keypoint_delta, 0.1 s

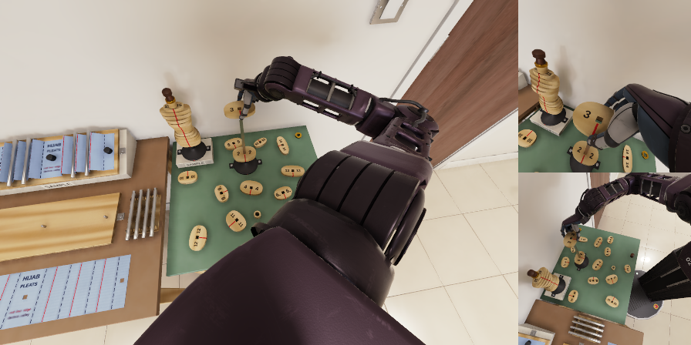R -53 429 453, -42 91 -7, -16 0 99, 35, tips 13 7 105, 13 72 106, 5 38 52, -9 36 47, -18 35 43. Base. Head -49 61. Camera 731, 0 87 49, 100 0 0

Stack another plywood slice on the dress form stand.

R500504500497501515502501485t500514499i501485499m500500500r500500500l500500500 B500500500 E501500
